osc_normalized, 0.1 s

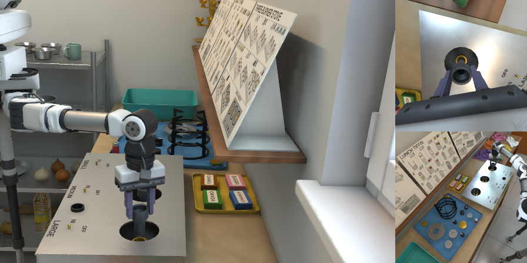R 690 -508 121, 0 0 -100, -90 -43 0, 43. Base. Camera 767 -1458 667, 5 94 -33, 100 -4 5

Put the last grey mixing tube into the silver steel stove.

[0.001, 0.002, -0.053, 0.003, -0.011, -0.012, 0.40, 0.000, 0.000, 0.000]
